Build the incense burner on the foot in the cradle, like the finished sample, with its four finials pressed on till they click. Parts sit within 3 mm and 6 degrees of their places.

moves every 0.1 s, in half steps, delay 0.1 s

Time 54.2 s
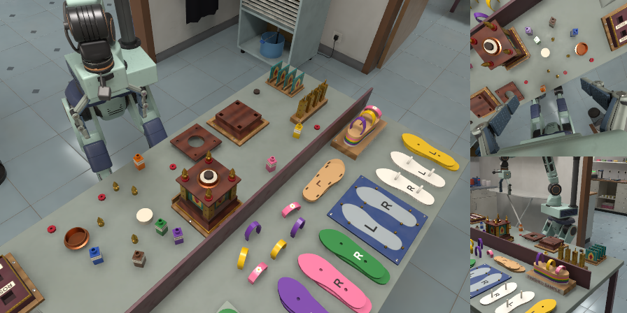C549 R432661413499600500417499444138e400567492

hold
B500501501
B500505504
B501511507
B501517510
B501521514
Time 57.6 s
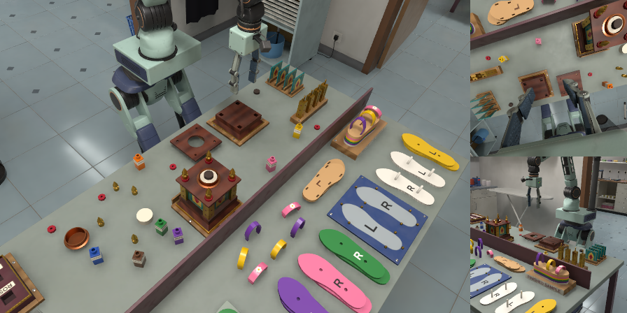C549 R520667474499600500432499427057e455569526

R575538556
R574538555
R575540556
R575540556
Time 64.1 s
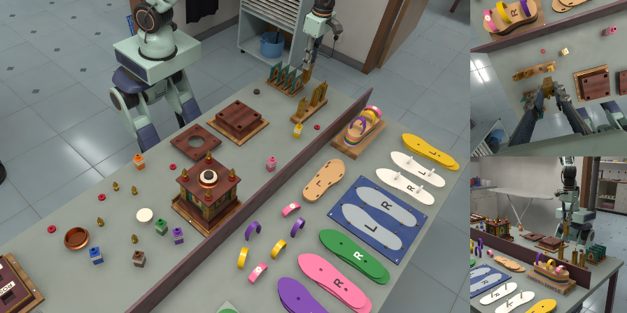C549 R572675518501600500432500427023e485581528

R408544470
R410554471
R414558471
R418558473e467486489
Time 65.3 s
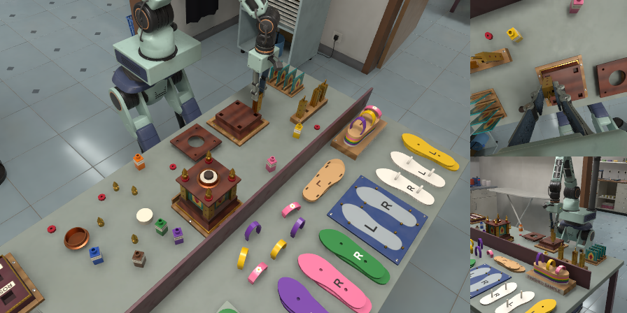C549 R533702506500600500432500426023e470574524

hold
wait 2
R502510501
R503522499
R503526499
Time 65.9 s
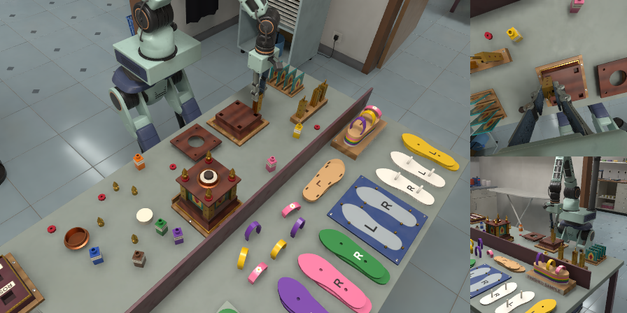C549 R533705506500600500432500426023e471575523

R501520498
R500518500
R500516500
R500510500
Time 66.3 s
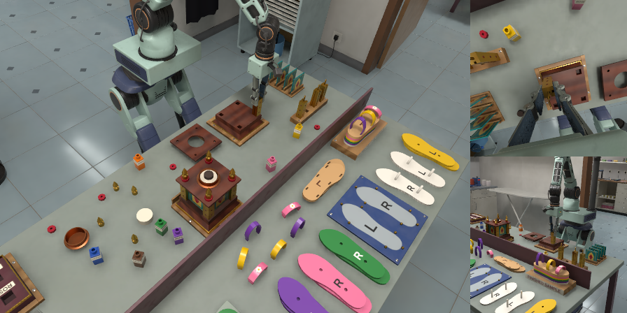C549 R533709506500600500432500426023e474577522

hold
hold
R500502500500500500514
hold
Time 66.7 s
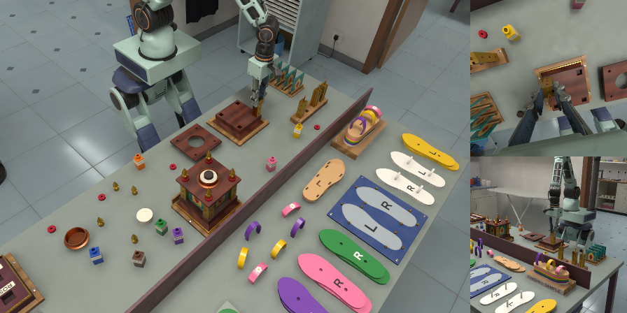C549 R533709506500600500432500426025e474577522

hold
hold
hold
hold
R500480500
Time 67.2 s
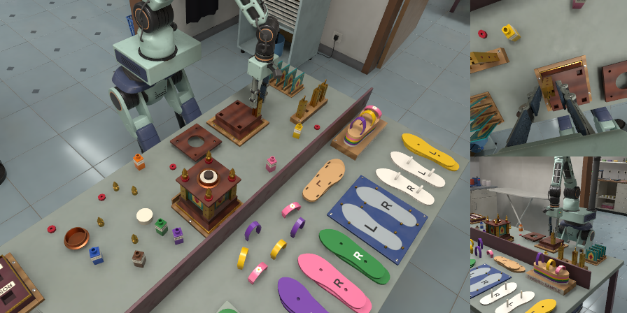C549 R533710506500600500432500426037e474577522

R500460500
R502438501
R505422503
R520412510
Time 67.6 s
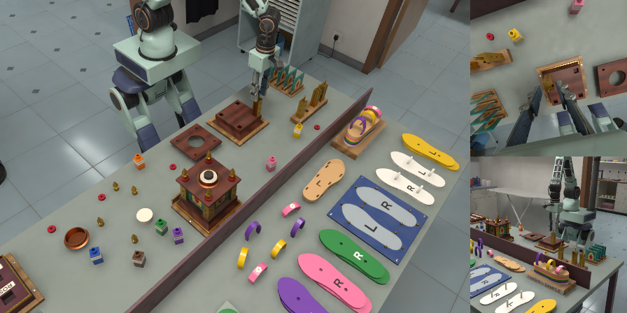C549 R534697506500600499432500426037e467572526

R535418519
R557436530
R573458538
R584482542
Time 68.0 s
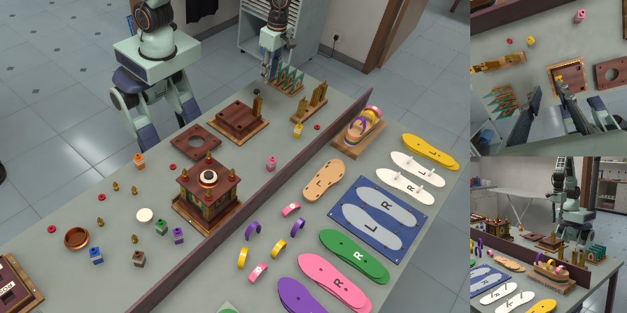C549 R545682512500600499432500426037e469572529

R588500547
R587512546
R586518543
R586524543
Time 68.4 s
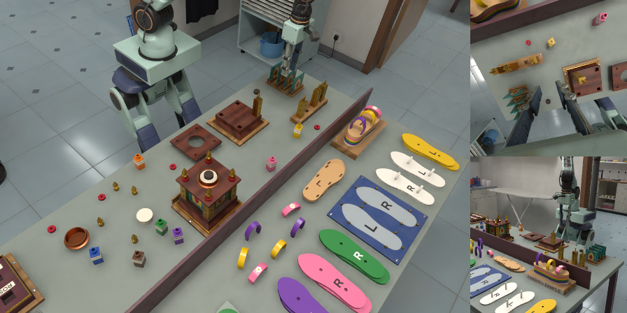C549 R565684522499600499432499426037e484580528

R585528545
R585532545
R583532541
R583532541
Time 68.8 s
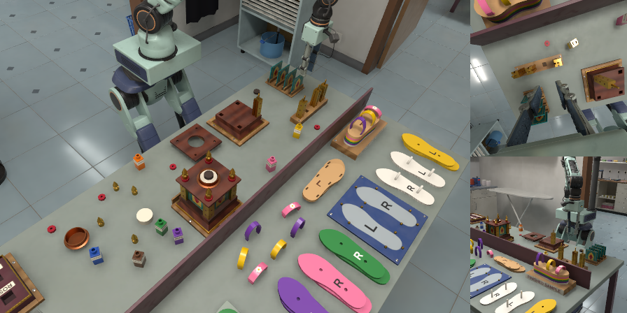C549 R583690531499600499432499427037e500593531

R583534541
R579536539
R570534536
R550532526
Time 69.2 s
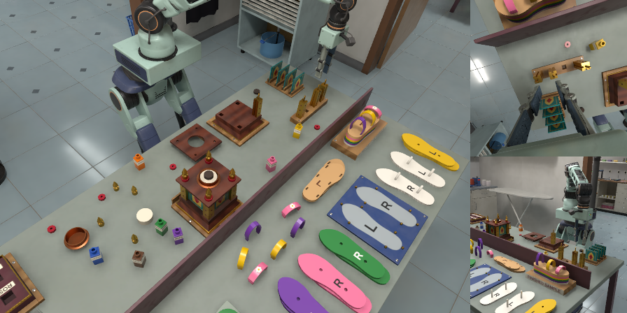C549 R600698540499600499432499427037e515611537

R528526515
R513514506501498498500
hold
hold
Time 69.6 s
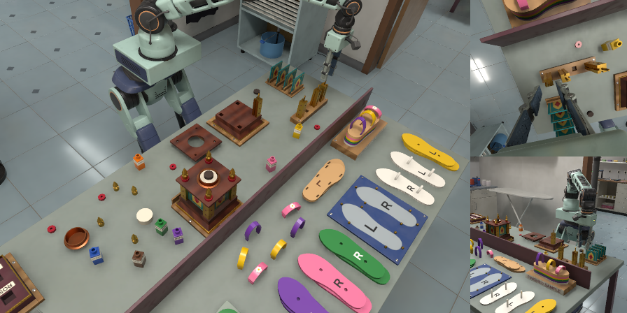C549 R604702542499600499433499426037e518617539

hold
hold
hold
hold
R500518500
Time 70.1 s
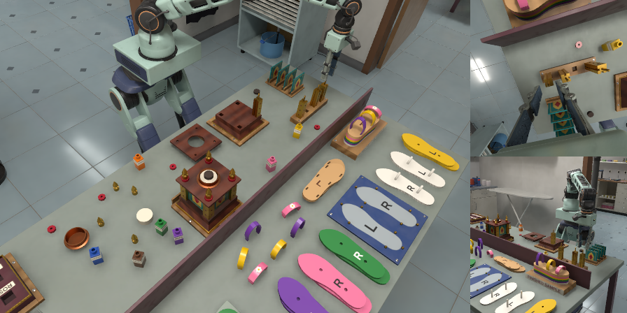C549 R604701542500600500433500426037e518616538

R501538498500502500500
R501554498
R500554500e505518491
R500548500e505518491
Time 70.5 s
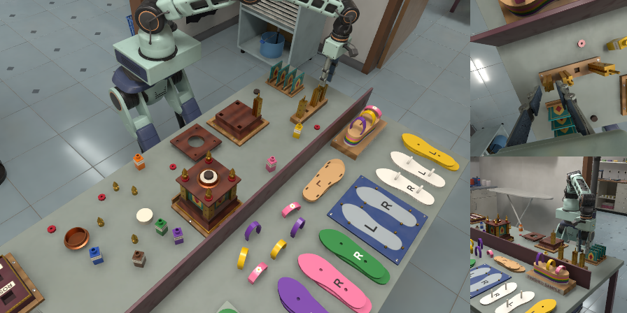C549 R604712542500600500432499427037e519620538

R500536500
R500518500
R500506500
hold
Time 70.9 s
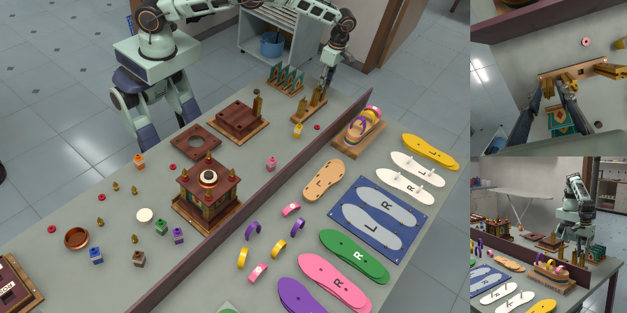C549 R604717542500600500432500426037e520622537

R500500500500500500475
hold
hold
hold
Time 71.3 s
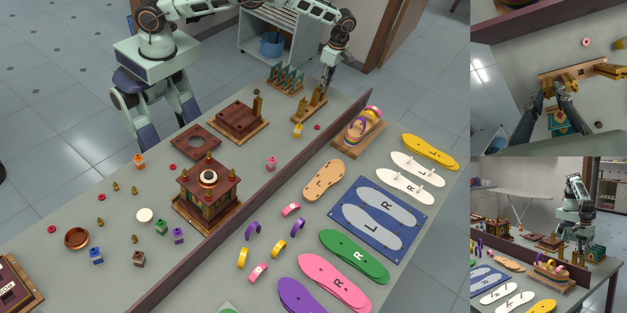C549 R604717542500600500432500426024e520622537

hold
hold
hold
hold
R500480500
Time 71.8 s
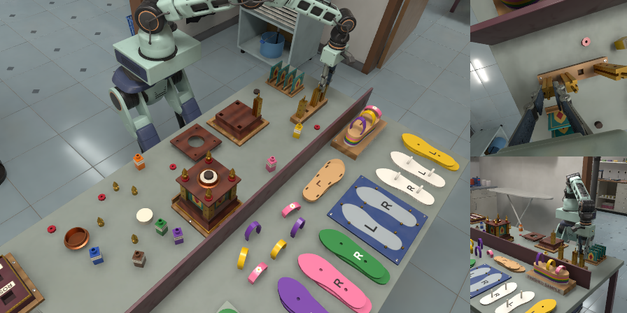C549 R604717542500600500432499426023e520622537

R500460500
R500436500
R499420502
R496404500
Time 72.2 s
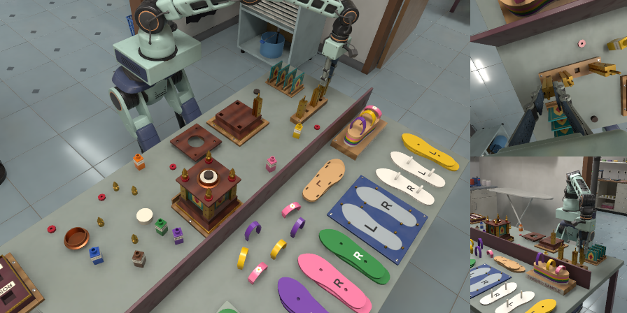C549 R604704542500600500432500427023e518617538

R492398498
R487396494
R481400493500500500500
R467404489
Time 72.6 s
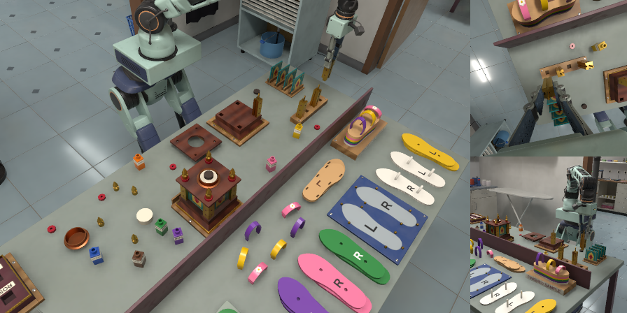C549 R602682541500600500432500427023e513608538

R456410485
R439422477
R425440473
R413460470
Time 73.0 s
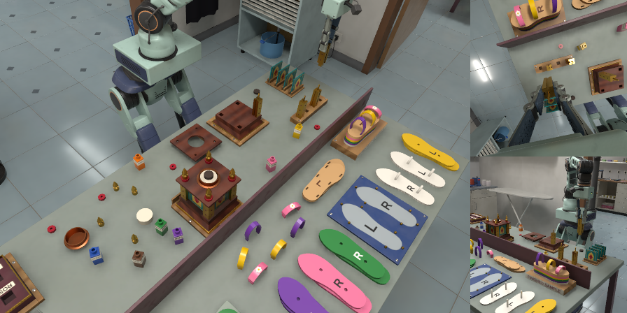C549 R589665536501600500432500427023e500592535

R406478466e412430479
R403496464
R404508465
R406518466
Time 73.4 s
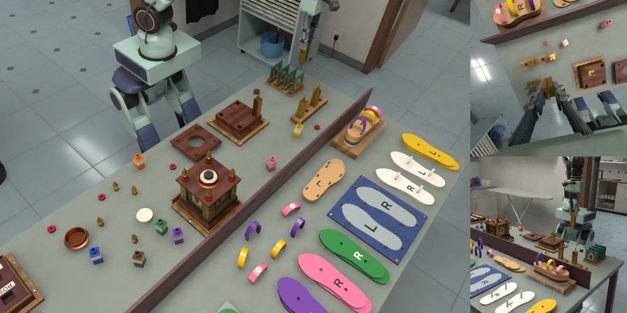C549 R568663528501600500432500427023e481577532

R406524466
R406530466
R408532467
R410534466
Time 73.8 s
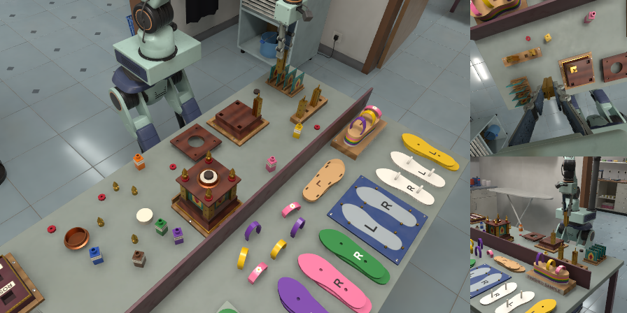C549 R547670521501600500432500426023e465570535

R410536466
R410538466499500502500
R410540466
R414542468
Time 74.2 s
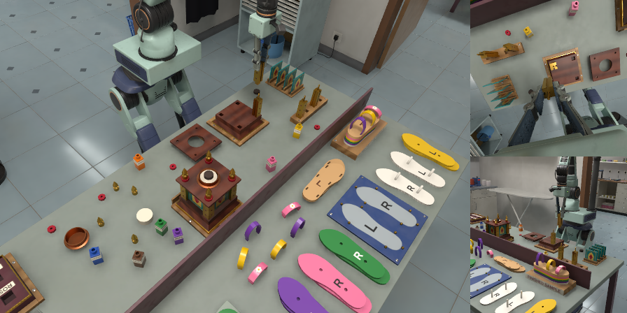C549 R527679514501600500432500426023e454566539

R414546468
R414548468
R419550472
R427558474
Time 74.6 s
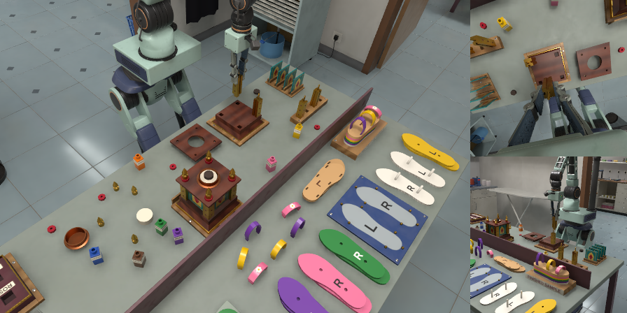C549 R509689507500600500432500426023e448565541

R439564477
R464554485
R484540495
R496520500
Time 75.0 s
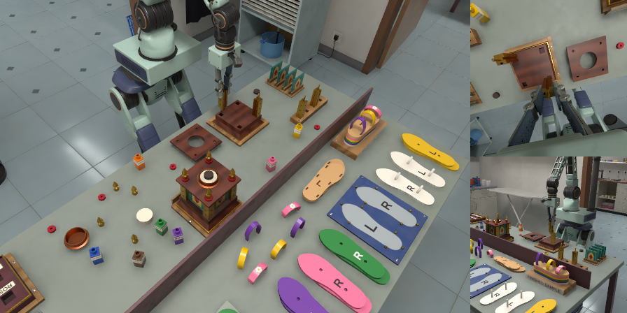C549 R500702504500600500432500426023e451566536

hold
hold
hold
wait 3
R500512500
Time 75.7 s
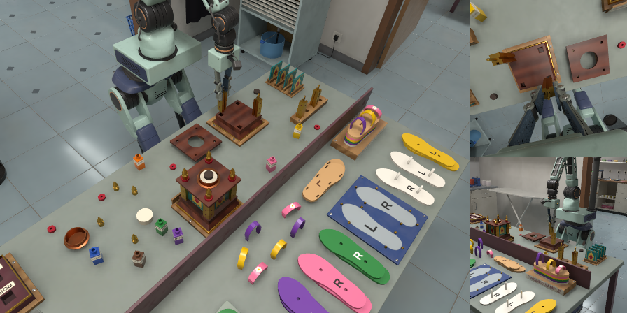C549 R500702504500600500432500426023e451566536

R498524499
R498526499
R499520502
R500518500
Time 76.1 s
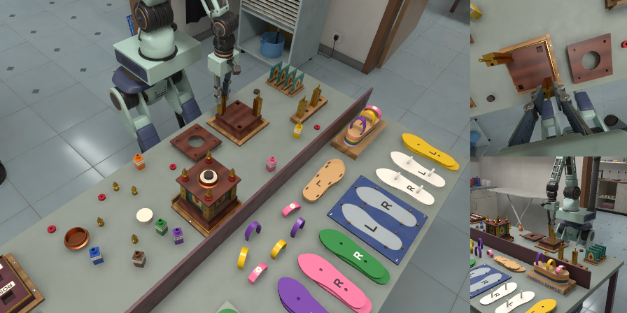C549 R499707504500600500432500426023e455567532

R500518500
hold
R500502500
hold
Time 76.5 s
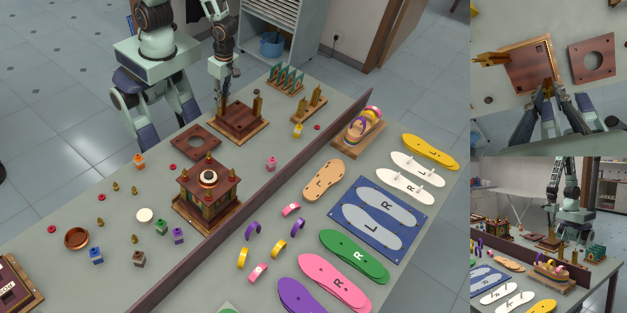C549 R499710504500600500432500426023e456568531

hold
R500502500500500500514
hold
hold
hold
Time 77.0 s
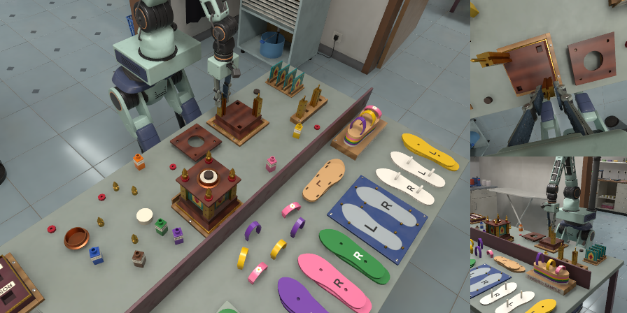C549 R499710504500600500433500426037e456568531

hold
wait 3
R500482500
R500460500
R502436501
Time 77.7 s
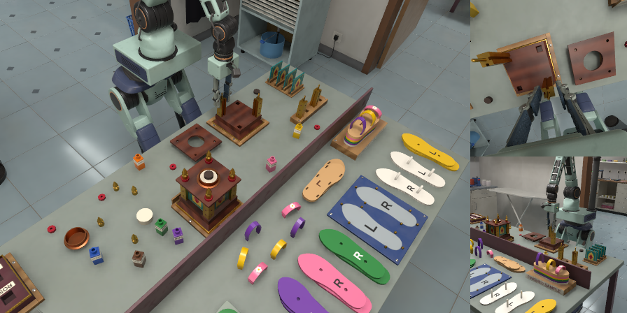C549 R499707504500600500432500426037e453567534

R508420502
R521414504
R539416505
R563434508
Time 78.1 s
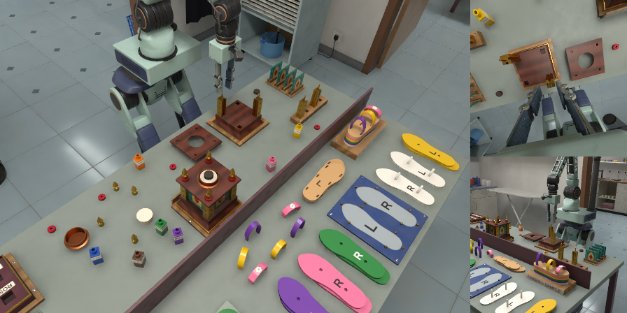C549 R503690504500600499432500426037e445564543

R583456511
R594482511
R598500513
R599512514
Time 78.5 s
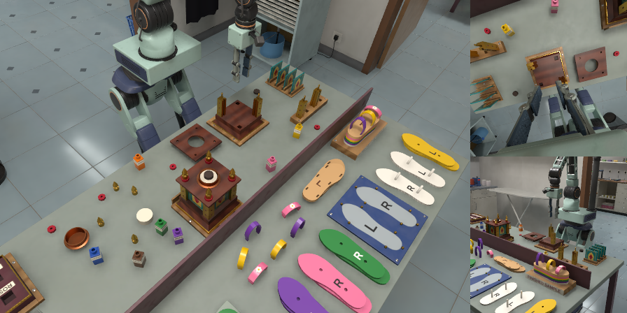C549 R521682507499600499432499426037e454567537

R599520514
R598524513
R598528513
R596530512
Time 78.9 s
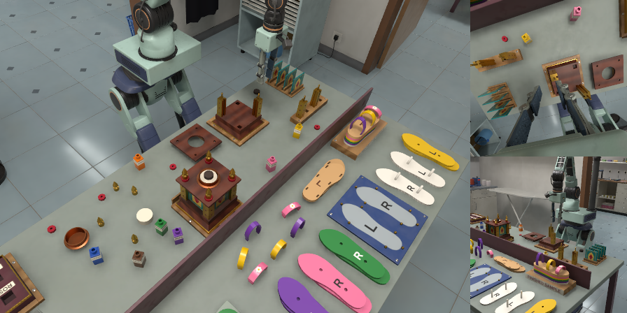C549 R542686510499600500432499426037e471574528

R594532511
R593534512
R593534512e573554481
R590534510
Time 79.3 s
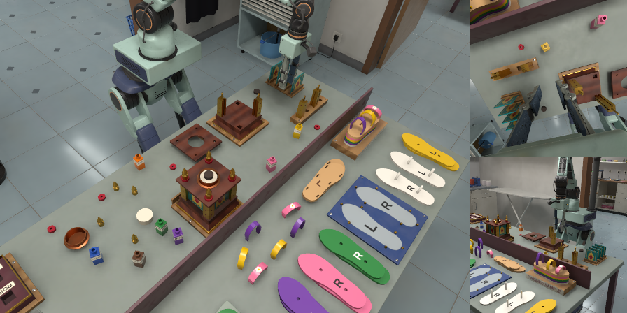C549 R563693512499600500432499426037e488585524

R581536510
R557534507
R531528503
R512514500
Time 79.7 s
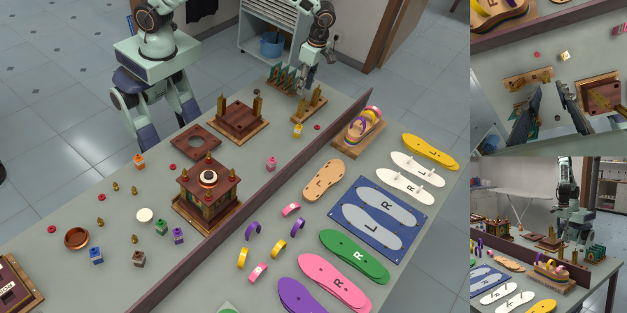C549 R578700514499600499432499426037e499595523

hold
hold
hold
hold
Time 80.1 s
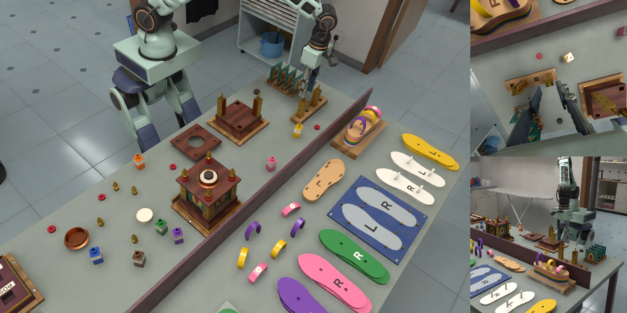C549 R579701514500600499432499426037e499595523

hold
hold
R501518498
R499538497
R498552499
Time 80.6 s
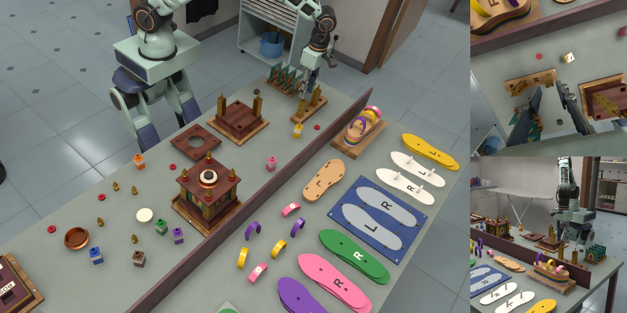C549 R579706514500600499432499426037e501597523

R500554500
R500548500
R500536500
R500518500
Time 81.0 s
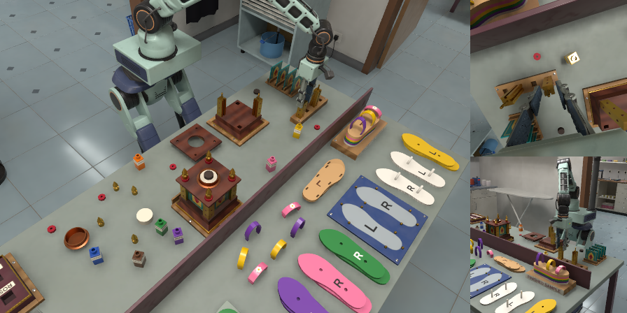C549 R579716514500600499432499426037e504601522

R500506500
hold
R500500500500500500475
hold
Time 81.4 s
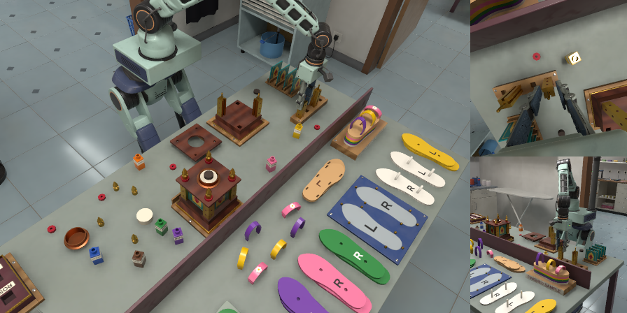C549 R579717514500600499432500426036e504601522

hold
hold
hold
hold
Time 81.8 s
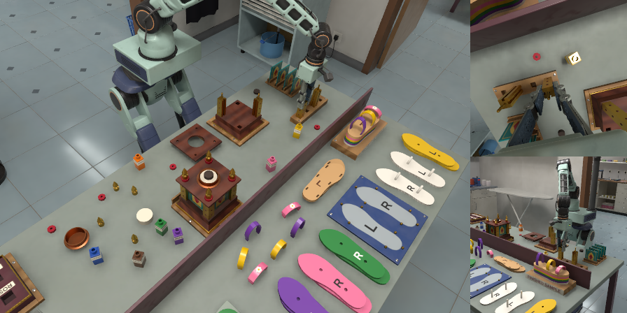C549 R579717514500600499432500426023e504601522

hold
hold
R500480500
R498458499
R495432497
